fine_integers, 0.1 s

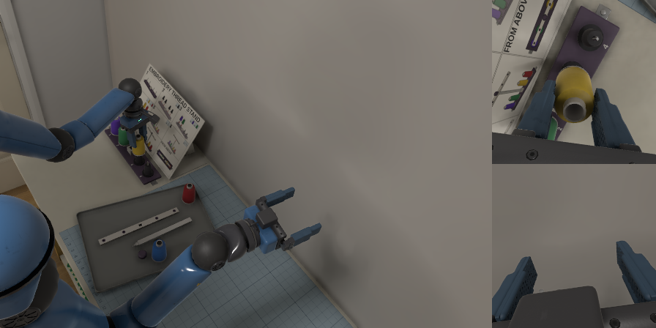R 614 -309 519, 98 -17 9, -17 -99 0, 94. L 587 404 131, 3 -11 -99, -96 -28 0, 42. Base. Camera 111 -554 1198, 52 45 -73, 77 -62 17
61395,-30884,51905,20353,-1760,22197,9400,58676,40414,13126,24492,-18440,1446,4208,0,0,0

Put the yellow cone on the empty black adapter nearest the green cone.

61372,-30893,51921,20350,-1759,22199,9400,58605,40459,11089,24554,-18483,1452,3614,2,13,2
